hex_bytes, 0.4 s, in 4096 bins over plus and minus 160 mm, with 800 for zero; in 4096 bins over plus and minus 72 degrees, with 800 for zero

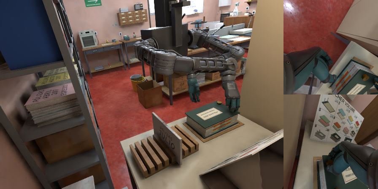R 414 485 688, 0 100 -1, -19 -1 -98, 15, tips 13 32 123, 25 62 125, 6 63 125, -11 43 56. L 304 508 879, -4 24 -97, -1 -97 -24, 41, tips 15 -19 124, 21 -74 125, 4 -75 125, -13 -75 121. Base. Camera 569, -6 45 89, 99 12 0

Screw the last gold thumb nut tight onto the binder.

80080080080080080093981374880D7FB8AE8018128AD80280D7E684E800800800800800800938800800800800800800800800800800800800800800800
